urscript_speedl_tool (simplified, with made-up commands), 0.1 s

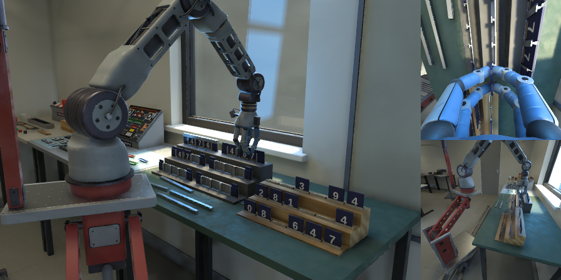R 131 333 1324, -5 100 5, 73 0 68, 0, tips 18 -7 146, 18 8 146, -18 9 146, -18 -6 146. Base. Camera 516, 0 22 98, 100 0 0

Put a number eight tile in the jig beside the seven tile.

speedl(in_tool([0.236, 0.000, 0.023, 0.01, 0.18, 0.01]), a=5)
rq_move(255)
set_thumb([0.000, 0.000, 0.000])
set_index([0.000, 0.000, 0.000])
set_middle([0.000, 0.000, 0.000])
set_ring([0.000, 0.000, 0.000])
set_base([0.000, 0.000, 0.00])
